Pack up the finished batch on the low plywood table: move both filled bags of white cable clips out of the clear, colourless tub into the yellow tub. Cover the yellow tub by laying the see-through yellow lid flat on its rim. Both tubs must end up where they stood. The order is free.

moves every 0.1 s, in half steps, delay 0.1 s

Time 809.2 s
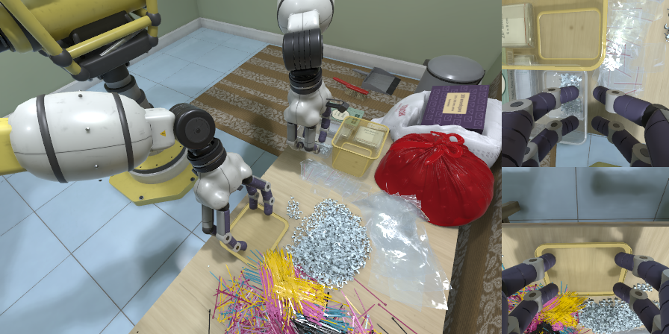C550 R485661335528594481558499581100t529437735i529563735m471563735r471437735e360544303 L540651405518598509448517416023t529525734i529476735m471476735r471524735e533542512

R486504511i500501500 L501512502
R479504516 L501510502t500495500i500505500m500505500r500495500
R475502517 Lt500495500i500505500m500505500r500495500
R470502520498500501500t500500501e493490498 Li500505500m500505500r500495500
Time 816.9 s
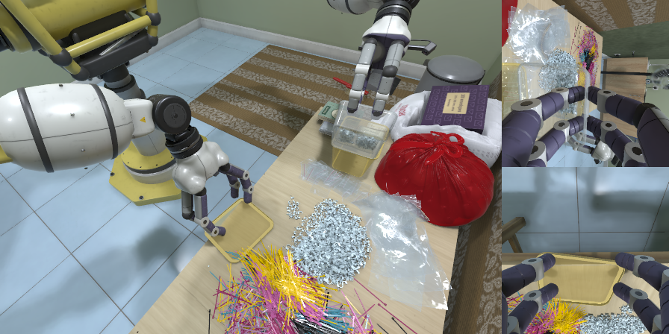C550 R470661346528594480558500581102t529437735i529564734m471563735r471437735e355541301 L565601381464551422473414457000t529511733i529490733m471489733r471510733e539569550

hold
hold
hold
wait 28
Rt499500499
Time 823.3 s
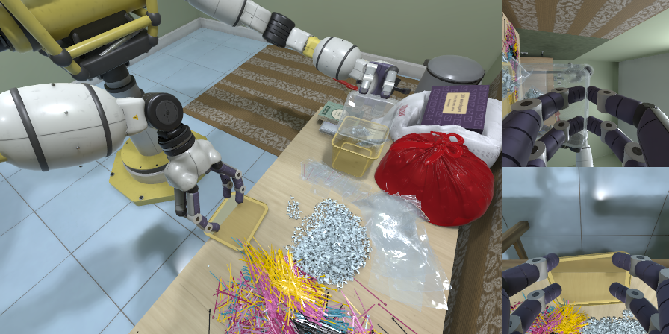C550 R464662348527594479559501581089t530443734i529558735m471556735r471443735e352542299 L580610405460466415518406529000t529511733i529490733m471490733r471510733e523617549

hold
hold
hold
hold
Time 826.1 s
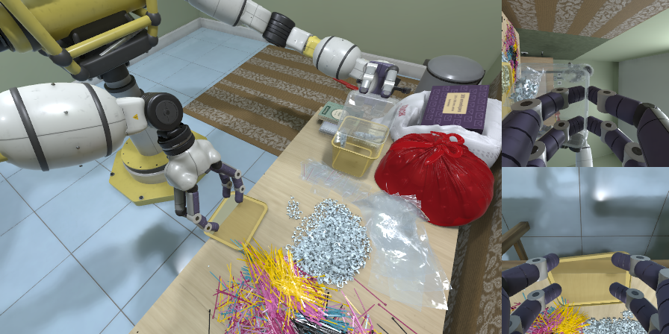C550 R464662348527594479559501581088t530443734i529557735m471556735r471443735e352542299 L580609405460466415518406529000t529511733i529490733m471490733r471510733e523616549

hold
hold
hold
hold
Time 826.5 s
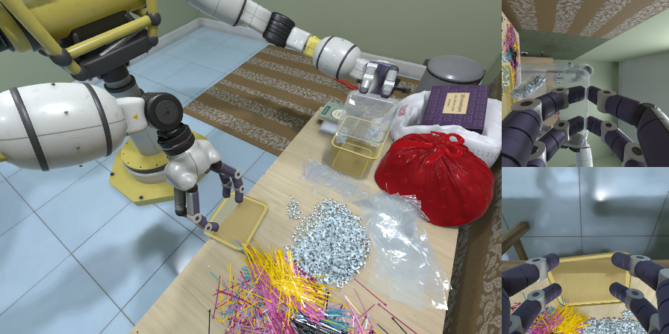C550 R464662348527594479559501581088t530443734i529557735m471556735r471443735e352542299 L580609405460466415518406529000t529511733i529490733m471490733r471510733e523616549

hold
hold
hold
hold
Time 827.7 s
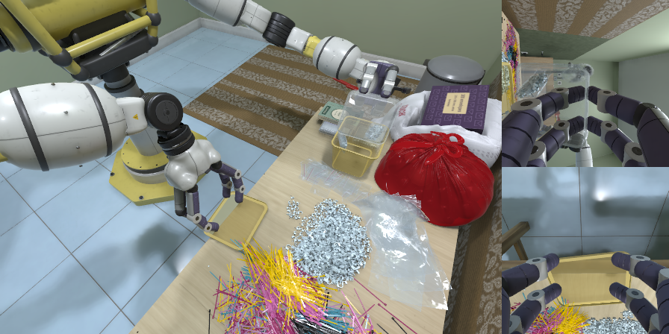C550 R464662348527594479559501581088t530443734i529557735m471556735r471443735e352542299 L580609405460466415518406529000t529511733i529490733m471490733r471510733e523616549

hold
hold
hold
hold
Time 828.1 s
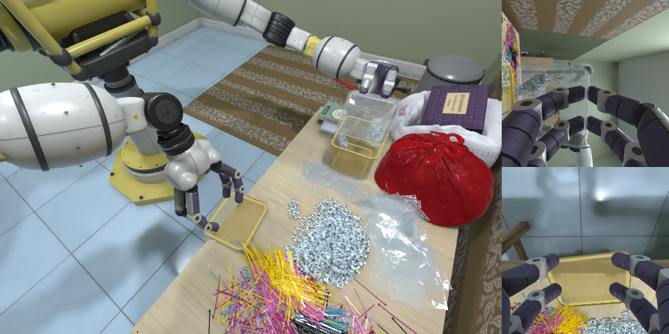C550 R464662348527594479559501581088t530443734i529557735m471556735r471443735e352542299 L580609405460466415518406529000t529511733i529490733m471490733r471510733e523616549

hold
hold
hold
hold
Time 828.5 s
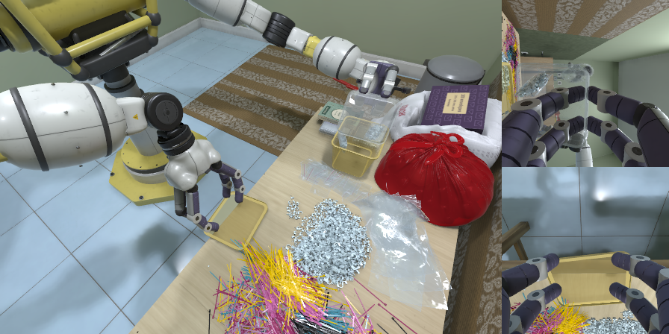C550 R464662348527594479559501581088t530443734i529557735m471556735r471443735e352542299 L580609405460466415518406529000t529511733i529490733m471490733r471510733e523616549

hold
hold
hold
hold
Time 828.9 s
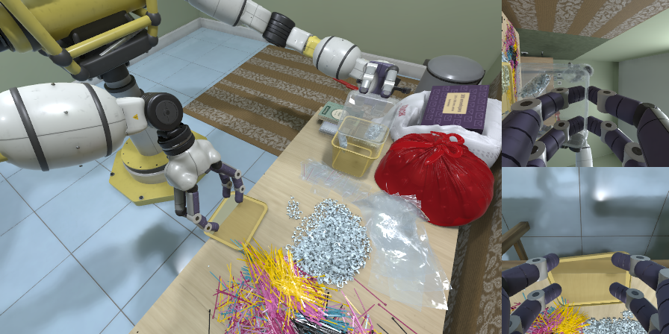C550 R464662348527594479559501581088t530443734i529557735m471556735r471443735e352542299 L580609405460466415518406529000t529511733i529490733m471490733r471510733e523616549

hold
hold
hold
hold
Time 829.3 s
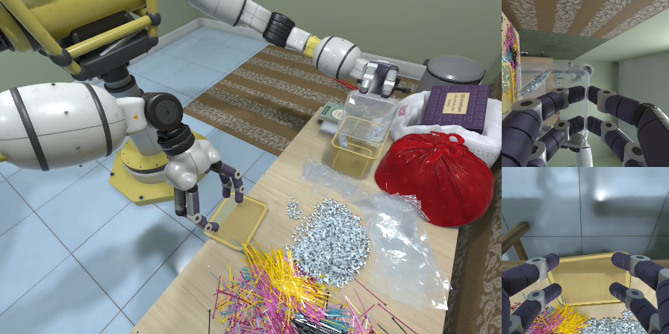C550 R464662348527594479559501581088t530443734i529557735m471556735r471443735e352542299 L580609405460466415518406529000t529511733i529490733m471490733r471510733e523616549

hold
hold
hold
hold
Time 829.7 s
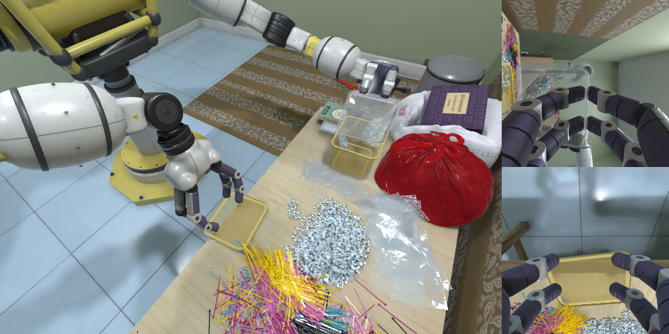C550 R464662348527594479559501581088t530443734i529557735m471556735r471443735e352542299 L580609405460466415518406529000t529511733i529490733m471490733r471510733e523616549

hold
hold
hold
hold
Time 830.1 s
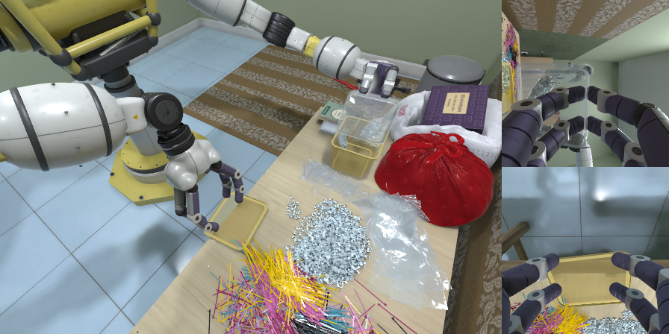C550 R464662348527594479559501581088t530443734i529557735m471556735r471443735e352542299 L580609405460466415518406529000t529511733i529490733m471490733r471510733e523616549

hold
Li500536480r500464480
hold
hold
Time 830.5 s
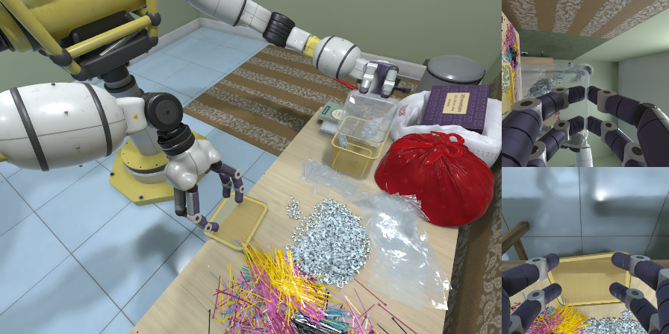C550 R464662348527594479559501581088t530443734i529557735m471556735r471443735e352542299 L580609405460466415518406529000t529511733i529490733m471490733r471510733e523616549

hold
hold
hold
hold
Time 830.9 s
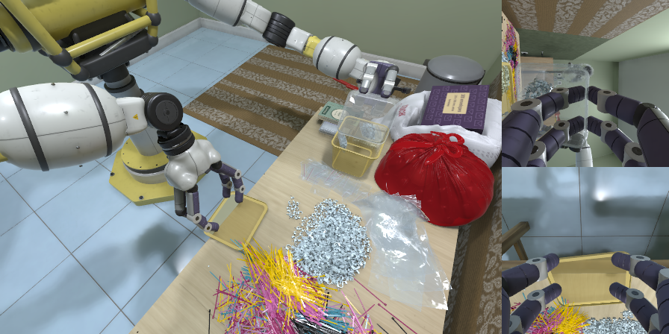C550 R464662348527594479559501581088t530443734i529557735m471556735r471443735e352542299 L580609405460466415518406529000t529511733i529490733m471490733r471510733e523616549

hold
hold
hold
hold
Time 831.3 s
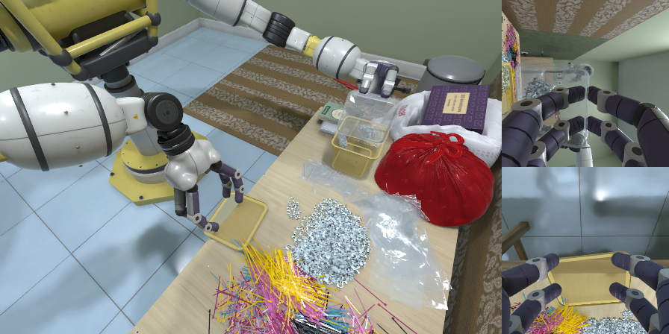C550 R464662348527594479559501581088t530443734i529557735m471556735r471443735e352542299 L580609405460466415518406529000t529511733i529490733m471490733r471510733e523616549

hold
hold
hold
hold
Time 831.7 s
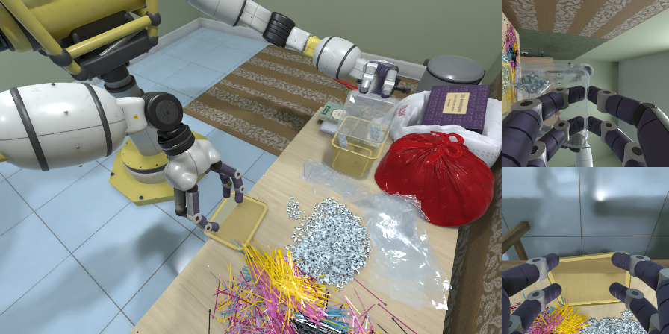C550 R464662348527594479559501581088t530443734i529557735m471556735r471443735e352542299 L580609405460466415518406529000t529511733i529490733m471490733r471510733e523616549

hold
hold
hold
hold
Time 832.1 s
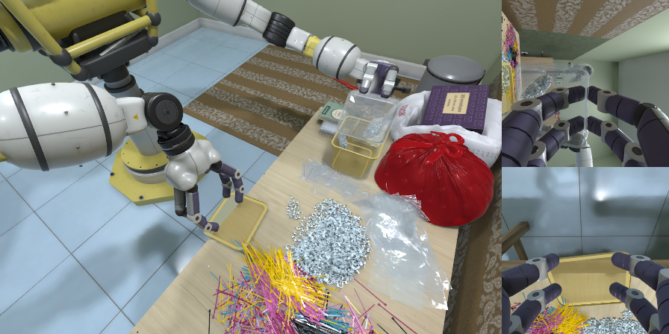C550 R464662348527594479559501581088t530443734i529557735m471556735r471443735e352542299 L580609405460466415518406529000t529511733i529490733m471490733r471510733e523616549

hold
hold
hold
hold
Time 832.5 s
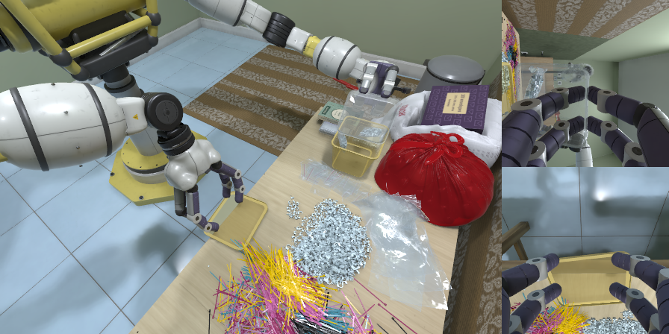C550 R464662348527594479559501581088t530443734i529557735m471556735r471443735e352542299 L580609405460466415518406529000t529511733i529490733m471490733r471510733e523616549

hold
hold
hold
hold
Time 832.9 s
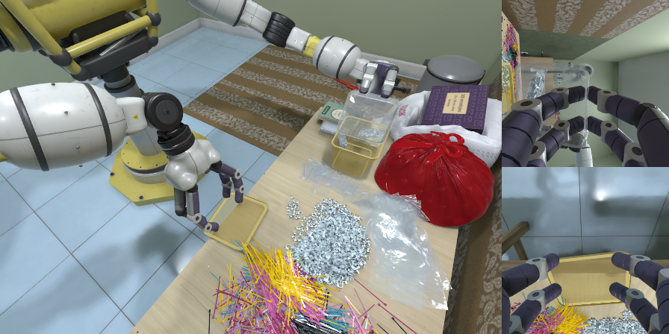C550 R464662348527594479559501581088t530443734i529557735m471556735r471443735e352542299 L580609405460466415518406529000t529511733i529490733m471490733r471510733e523616549

hold
hold
hold
hold
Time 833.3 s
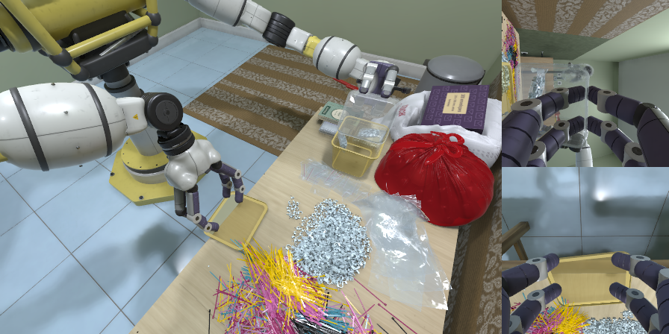C550 R464662348527594479559501581088t530443734i529557735m471556735r471443735e352542299 L580609405460466415518406529000t529511733i529490733m471490733r471510733e523616549

hold
hold
hold
Li499535481m499540476
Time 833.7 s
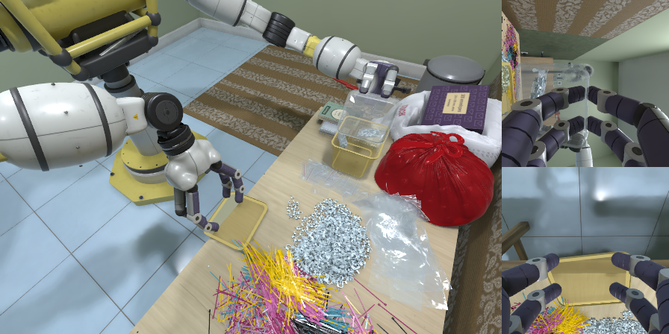C550 R464662348527594479559501581088t530443734i529557735m471556735r471443735e352542299 L580609405460466415518406529000t529511733i529490733m471490733r471510733e523616549

hold
hold
hold
hold
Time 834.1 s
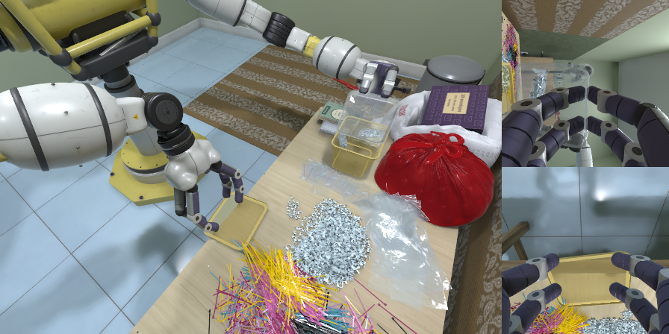C550 R464662348527594479559501581088t530443734i529557735m471556735r471443735e352542299 L580609405460466415518406529000t529511733i529490733m471490733r471510733e523616549

hold
hold
hold
hold
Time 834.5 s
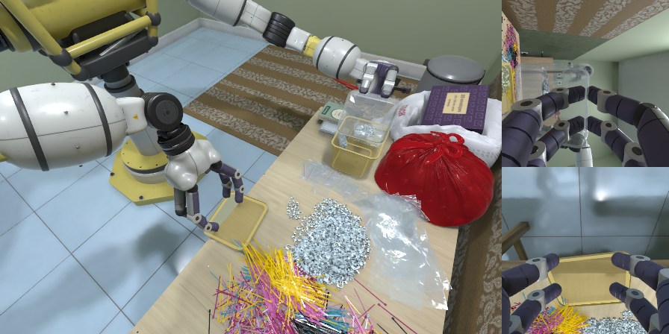C550 R464662348527594479559501581088t530443734i529557735m471556735r471443735e352542299 L580609405460466415518406529000t529511733i529490733m471490733r471510733e523616549

hold
hold
hold
hold
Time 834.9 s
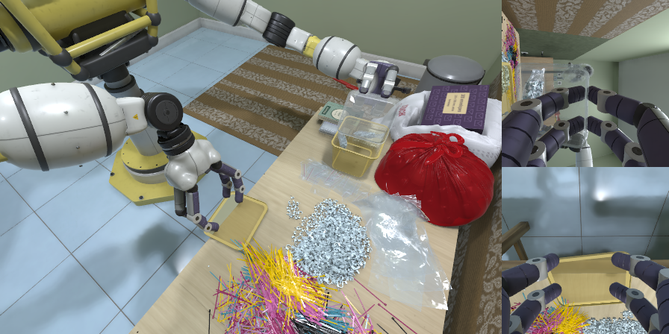C550 R464662348527594479559501581088t530443734i529557735m471556735r471443735e352542299 L580609405460466415518406529000t529511733i529490733m471490733r471510733e523616549

hold
hold
hold
hold
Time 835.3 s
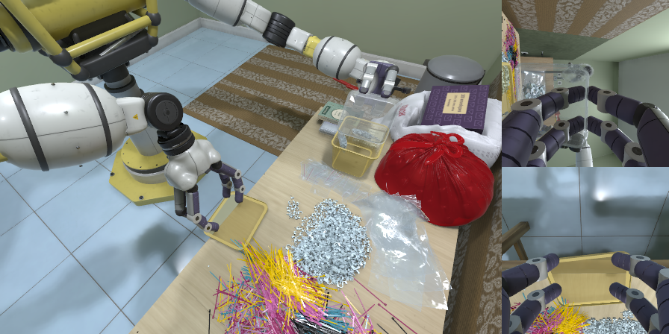C550 R464662348527594479559501581088t530443734i529557735m471556735r471443735e352542299 L580609405460466415518406529000t529511733i529490733m471490733r471510733e523616549

hold
hold
hold
hold
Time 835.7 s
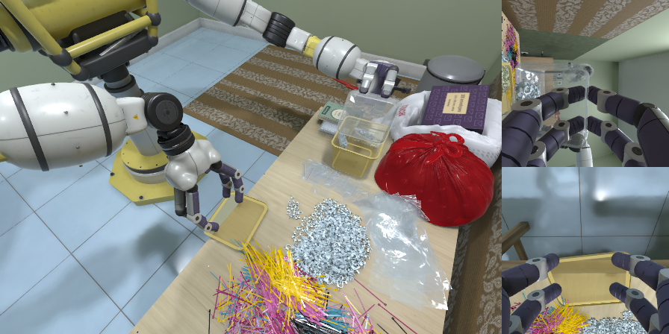C550 R464662348527594479559501581088t530443734i529557735m471556735r471443735e352542299 L580609405460466415518406529000t529511733i529490733m471490733r471510733e523616549

hold
hold
hold
hold
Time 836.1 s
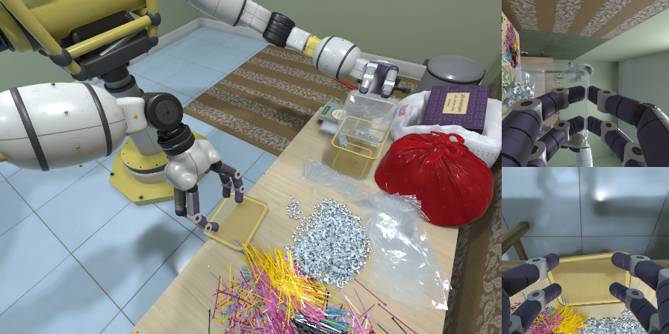C550 R464662348527594479559501581088t530443734i529557735m471556735r471443735e352542299 L580609405460466415518406529000t529511733i529490733m471490733r471510733e523616549

hold
hold
hold
hold
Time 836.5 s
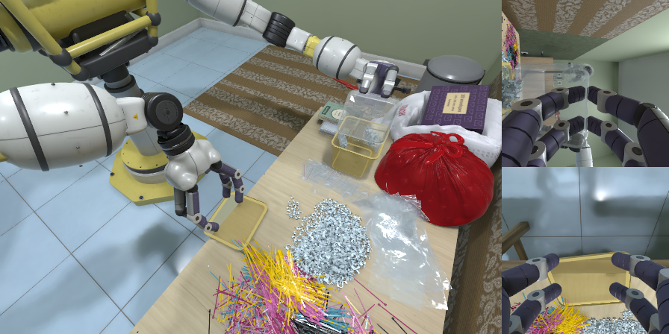C550 R464662348527594479559501581088t530443734i529557735m471556735r471443735e352542299 L580609405460466415518406529000t529511733i529490733m471490733r471510733e523616549

hold
hold
hold
hold
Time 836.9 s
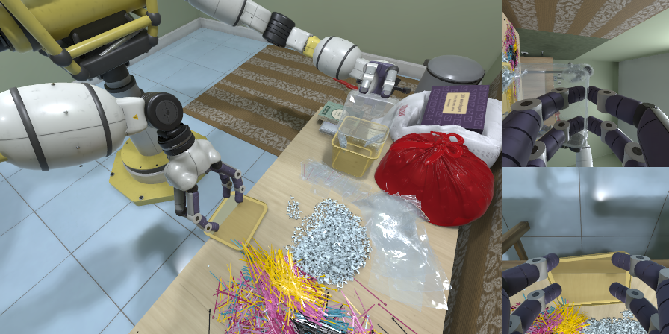C550 R464662348527594479559501581088t530443734i529557735m471556735r471443735e352542299 L580609405460466415518406529000t529511733i529490733m471490733r471510733e523616549

hold
hold
hold
hold
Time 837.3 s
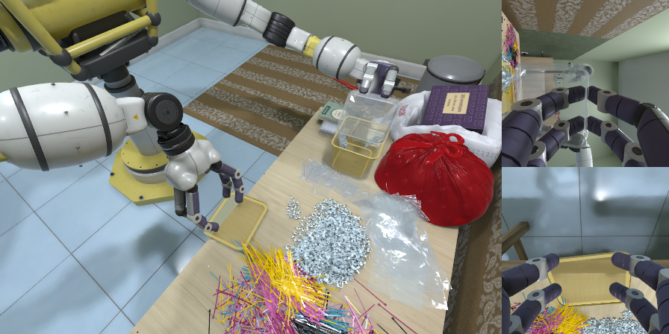C550 R464662348527594479559501581088t530443734i529557735m471556735r471443735e352542299 L580609405460466415518406529000t529511733i529490733m471490733r471510733e523616549

hold
hold
hold
hold
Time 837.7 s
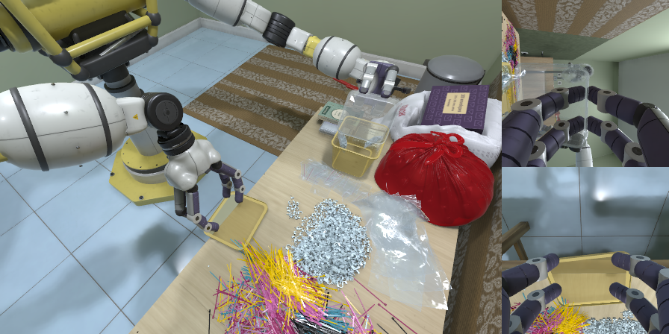C550 R464662348527594479559501581088t530443734i529557735m471556735r471443735e352542299 L580609405460466415518406529000t529511733i529490733m471490733r471510733e523616549

hold
hold
hold
hold
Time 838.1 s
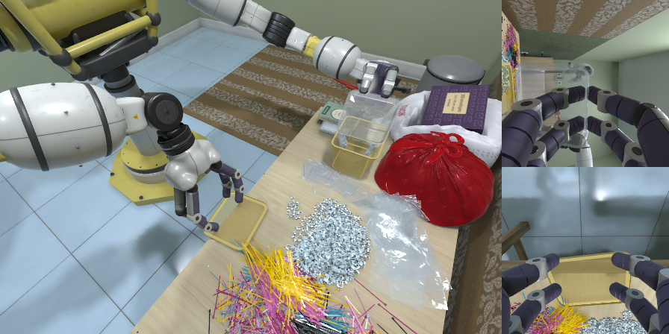C550 R464662348527594479559501581088t530443734i529557735m471556735r471443735e352542299 L580609405460466415518406529000t529511733i529490733m471490733r471510733e523616549

Lt501474486i499534482m499541475r499463480
hold
hold
hold
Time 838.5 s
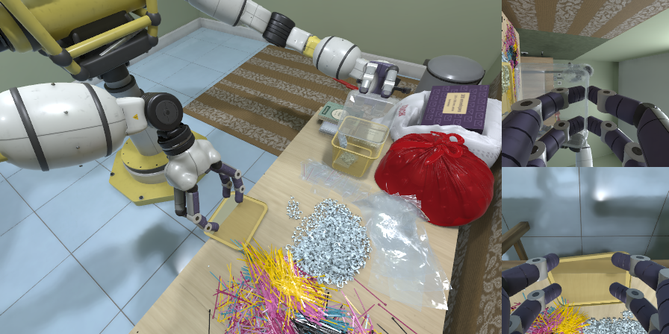C550 R464662348527594479559501581088t530443734i529557735m471556735r471443735e352542299 L580609405460466415518406529000t530511733i529490733m471490733r471510733e523616549

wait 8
R500492500502500499500e497490500 L498498497503500498500
R503484498 L495496494506500495500
R513480490503500498500 L493488488511500492500
R525486483505500496500 L488486481517500489500
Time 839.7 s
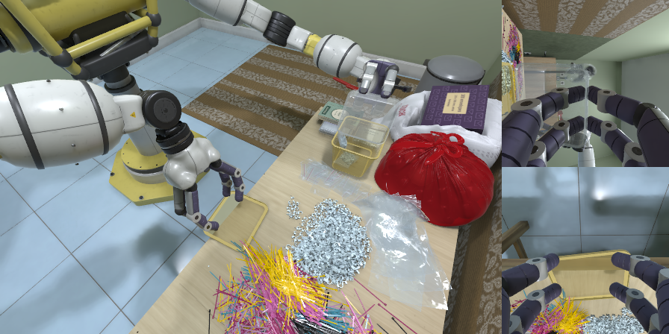C550 R464659348528594480559500581088t530443734i529557735m471556735r471443735e351540299 L579609404459470414516405526000t530511733i529490733m471490733r471510733e523616550

R531494481505500496500 L486484478523500487500
R531502481505500496500 L485484477526500485500
R520510487 L486484475525500483500
R506514495 L485488474525500483500
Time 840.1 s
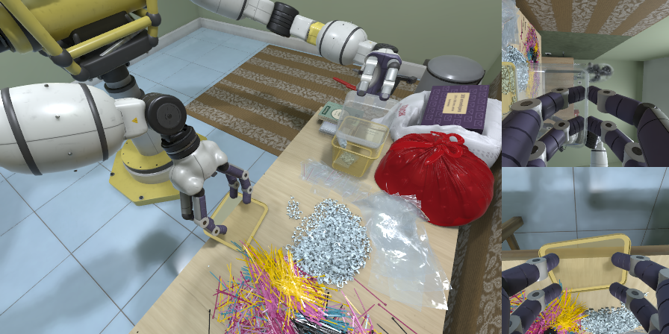C550 R471658344530594483559496581088t530443734i529557735m471556735r471443735e351541299 L576606399457488411507401510000t530511733i529490733m471490733r471510733e527608555

R501512502 L483490475526500485500
R498508501 L482488473526498485500
R494504505 L482490473525498483500
R488502507e497496500 L483492475525500483500
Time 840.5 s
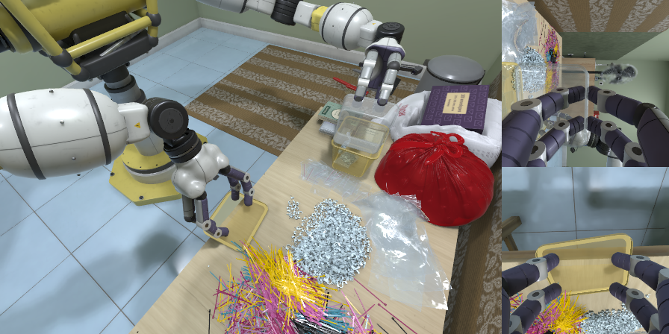C550 R471661344530594483559496581088t530443734i529557735m471556735r471443735e351543299 L572605393457509410495400492000t530511733i529490733m471490733r471510733e532598558

R484502509e493496498 L484492472525500483500
R484500512e493496498 L484490472525500483500
R484502512 L483486471526500485500
R486502511 L483484475526500485500
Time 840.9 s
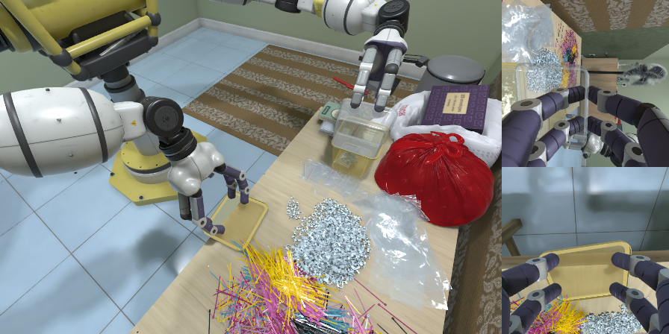C550 R467661346530594483559496581088t530443734i529557735m471556735r471443735e350542299 L569604387459530414484405474000t530511733i529490733m471490733r471510733e536585557

R486502511 L483482475523500485500
R487498510 L486482478520500487500
R494492505 L491488484516500491500
R502482499 L496492491510500493500
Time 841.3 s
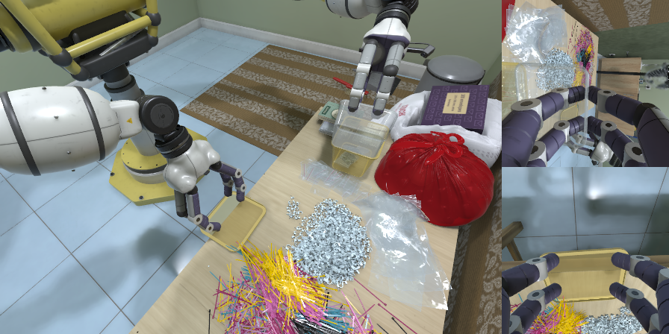C550 R465661348531594483559496581088t530443734i529557735m471556735r471443735e349542298 L566602382463548420475412459000t530511733i529490733m471490733r471510733e539573552

R509470496
R511460492 L499500498
R510462493 L500500500
R506472495e500478503 Le501494504
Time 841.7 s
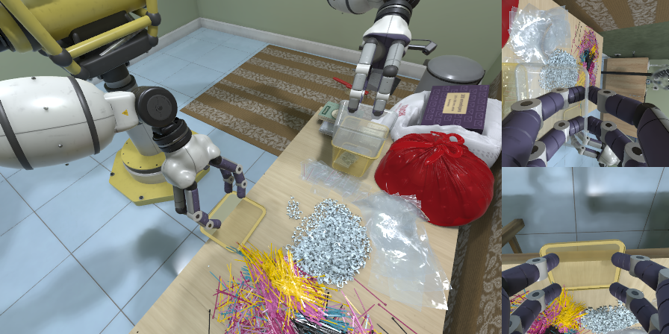C550 R466654347531594483559496581088t530443734i529557735m471556735r471443735e348540298 L565601381464551422473414456000t530511733i529490733m471490733r471510733e539569550

R505486496
R502494499
hold
hold
R500488500 L493498500503500498500
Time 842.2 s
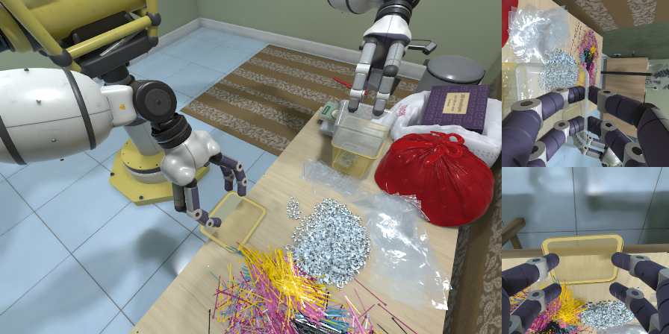C550 R467651347530594483559496581088t530443734i529557735m471556735r471443735e348537298 L565601381464551422473414457000t530511733i529490733m471490733r471510733e539568550

R498472497 L485496504509500496500
R491448482501500502500 L471490512517500489500
R479436463502498503500 L459490522525500483500
R464444437502496506500e437470483 L449492532531500481500e503458508
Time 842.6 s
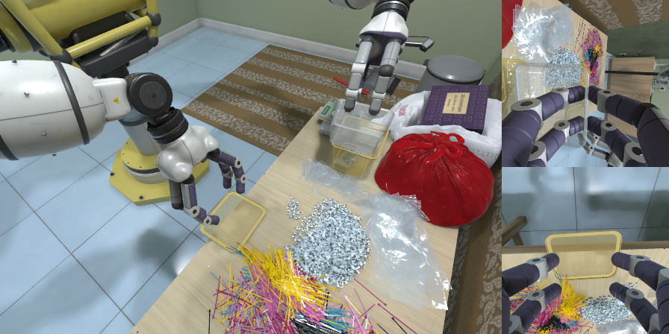C550 R466645345530594483559496581088t530443734i529557735m471556735r471443735e345534298 L562601382466557425470418451000t530511733i529490733m471490733r471510733e540564551

R454460417503498508500e427478480 L443496538534500479500e502422509
R450470408503498508500e420488481 L446502541535502481500e500406503
R446468406503498508500e422492484 L444498542535502481500e498446494
R447468407502496509500e425492487 L443508541537502482500e496434475
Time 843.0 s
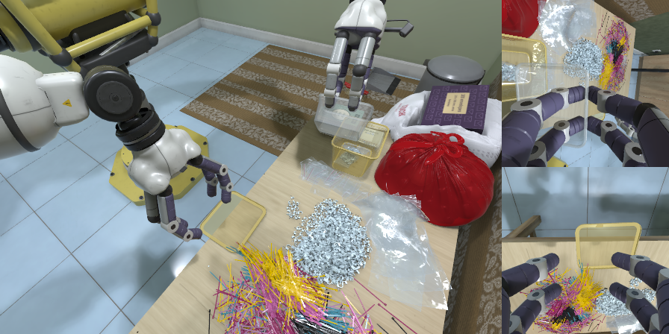C550 R457635329527595486557496582088t530443734i529557735m471557735r471443735e330529294 L551601390477576440460436434000t530511733i529490733m471490733r471510733e540549555

R450472408502498509500e436494491 L444516535537502482500
R447468407500498507500e440496493 L447514536537504479500
R449468410499498508500e441494495 L455530540537502479500
R451468409499498508500e450494498 L463548528537502482500
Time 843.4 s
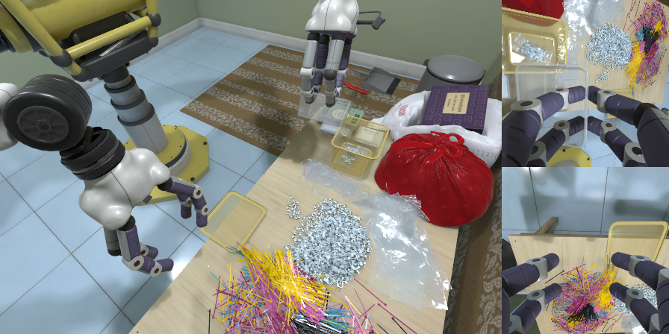C550 R445628309522597489554497584088t530443734i529557735m471557735r471443735e313529291 L540605400490592461452461421000t530511733i529490733m471490733r471510733e539536551

R448472409500498510500e456498498 L473576521538502484500
R453474412502498509500e462498499 L483594508537502482500
R459470426500498507500e470496500 L490596500534502482500
R469480443e481492502 L493608498531500481500
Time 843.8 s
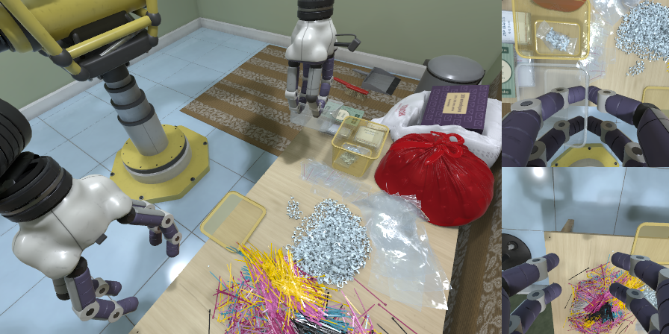C550 R434622290518598492552498586088t530443734i529557735m471557735r471443735e302529290 L535619406504599485448489415000t530511733i529490733m471490733r471510733e537530537

R481494465e491494502 L498614497529500483500
R492496486497502502500e500500500 L500588497520500487500
L502566493513500490500
L510546493
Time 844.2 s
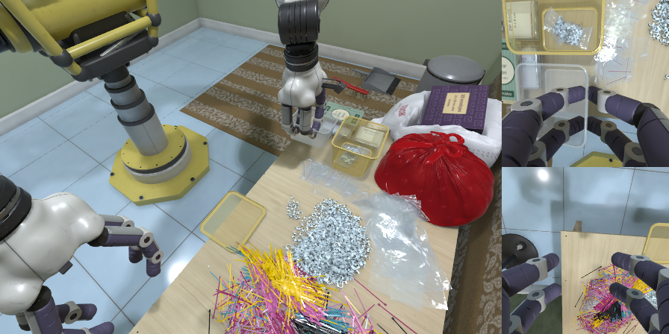C550 R429619281516598492551499586088t530443734i529557735m471557735r471443735e298528291 L535641407515599505448513415000t530511733i529490733m471490733r471510733e534535518

R500504500498500501500 L511532494502502499500
L516522495
L515520496500500500500
L514520495502500499500
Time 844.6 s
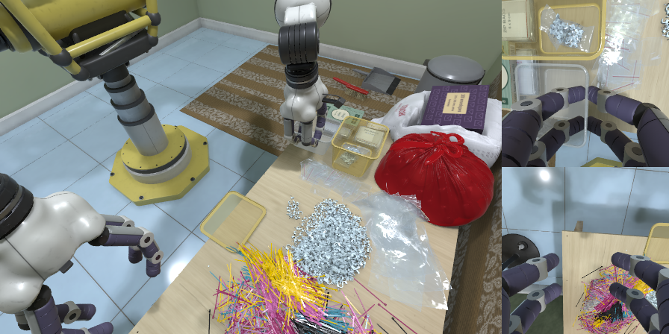C550 R429619281515598491552500586088t530443734i529557735m471557735r471443735e299528291 L537649406517598509448516416000t530511733i529490733m471490733r471510733e533539513

L512516496
L506510498
hold
L500500500499500498500
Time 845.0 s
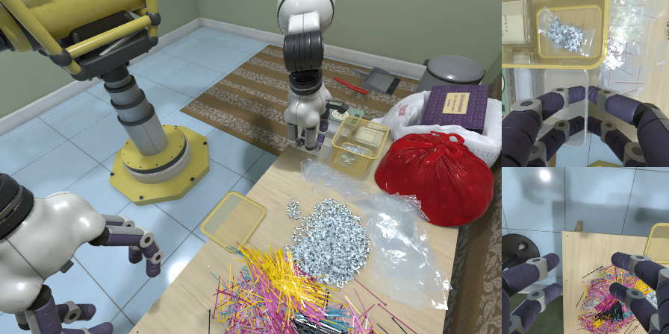C550 R429619282515598491552500586088t530443734i529557735m471557735r471443735e299528291 L540652405517598510448517416000t530511733i529490733m471490733r471510733e532541511

hold
Lt500480490i500526488m500531483r500472486
L499500498t500493497i500509497m500511495r500490496
L499498498t500501500i500499500m500499500r500501500
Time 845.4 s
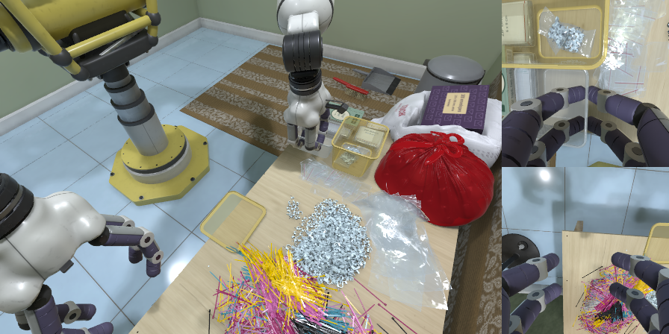C550 R429619282515598491552500586088t530443734i529557735m471557735r471443735e299528291 L540652405518598510449518416000t530511733i529490733m471490733r471511733e532541511

L499496498t500503500i500497500m500497500r500503500
L500492500t500504500i500495500m500496500r500504500
L497484500t500517500i500481500m500482500r500518500
L495472496t500530500i500470500m500470500r500530500
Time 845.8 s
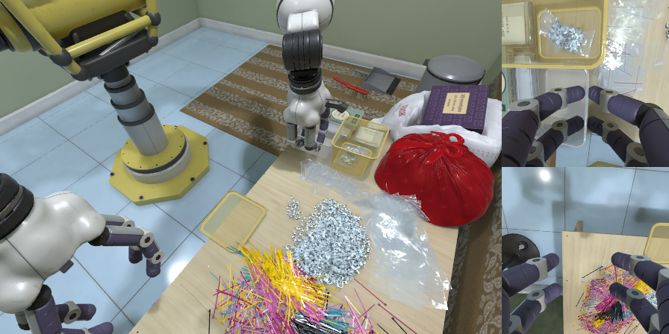C550 R429619281515598491552500586088t530443734i529557735m471557735r471443735e299528291 L540651405518598509449517416006t530516734i529485733m471485734r471515734e532540511

L491448494t500533501i500464501m500464501r500537501
L483428491t500535501i500463501m500463501r500537501
L463426478497500500500t500535500i500463500m500463500r500537500
L443444468497502500500t500536500i500463500m500463500r500537500
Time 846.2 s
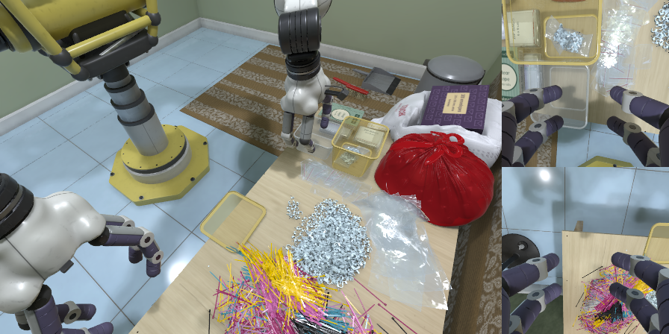C550 R429619282515598491552500586088t530443734i529557735m471557735r471443735e299528291 L537639403518598508449517416093t530560735i529442735m471442735r471558735e532535512

L426478459497502500500t500534500i500462500m500463500r500538500e481480459
L412506451494502499500t500535499i500468500m500464499r500536499
L411520449493502498500t500518500i500476499m500476499r500524499
L412520451492502499500t500511499
